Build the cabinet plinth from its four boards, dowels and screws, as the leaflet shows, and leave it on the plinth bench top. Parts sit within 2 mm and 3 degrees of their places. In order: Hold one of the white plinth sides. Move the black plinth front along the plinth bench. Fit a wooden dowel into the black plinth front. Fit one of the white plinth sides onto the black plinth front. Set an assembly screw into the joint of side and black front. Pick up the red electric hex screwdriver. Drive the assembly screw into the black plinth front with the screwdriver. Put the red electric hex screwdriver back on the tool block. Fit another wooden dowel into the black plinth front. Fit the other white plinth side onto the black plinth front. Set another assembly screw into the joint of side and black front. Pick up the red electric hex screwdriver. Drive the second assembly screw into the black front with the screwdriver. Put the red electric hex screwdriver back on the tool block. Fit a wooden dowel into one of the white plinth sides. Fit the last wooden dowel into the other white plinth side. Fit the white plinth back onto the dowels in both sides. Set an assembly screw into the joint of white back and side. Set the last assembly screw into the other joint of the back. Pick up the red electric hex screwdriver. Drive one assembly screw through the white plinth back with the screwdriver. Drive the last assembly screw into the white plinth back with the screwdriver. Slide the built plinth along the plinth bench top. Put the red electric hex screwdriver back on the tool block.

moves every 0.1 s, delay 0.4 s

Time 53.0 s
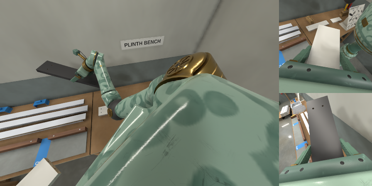C558 R402600366418557509511500599089e478593300 L406607229538565566587500450090e419566129 E441558

hold
hold
hold
R509495494496502498500
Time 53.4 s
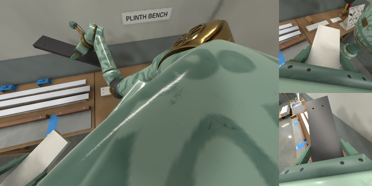C563 R404599369419557511513500599089e479592302 L406606232539565565586500449090e417565132 E442563

R518492488491505495500
R525492484488508493500
R528492482487509492500
R530494481487510492500
R530496481487510492500
R531498481487510491500
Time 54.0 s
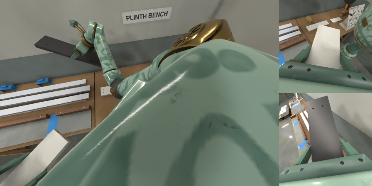C563 R408597366421561510517506598089e480592301 L406606232539565565586500449090e417565132 E442563

R531498481488511491500
R531499480488512491500
R502497499500500500500
hold
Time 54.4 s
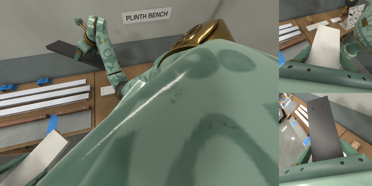C563 R421595357433574508536523590089e487598301 L406606232539565565586500449090e417565132 E442563

hold
hold
R501498499
hold
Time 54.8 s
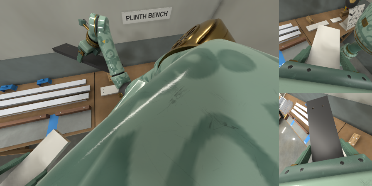C563 R425595356435576508540525588089e488598301 L406606232539565565586500449090e417565132 E442563

Re509503510
Re517506519
Re520506521
R503500500500502500500e516505513
